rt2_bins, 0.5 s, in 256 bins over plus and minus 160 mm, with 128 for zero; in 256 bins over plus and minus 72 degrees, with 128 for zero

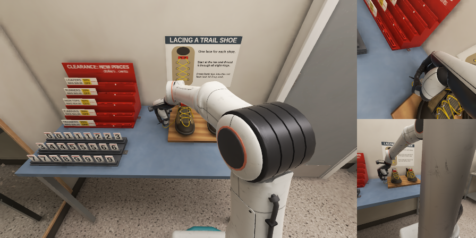R 651 263 53, 1 0 -100, 85 52 1, 0, tips 23 58 155, 27 75 157, 9 64 89, -14 61 79, -31 59 73. Base. Camera 27 159 587, 78 1 -63, 2 -100 0

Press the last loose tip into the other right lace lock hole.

0 115 156 96 128 130 129 255 128 128 128 128 128 128 128 128 128 128 128 128 128 128 128 128 128 128
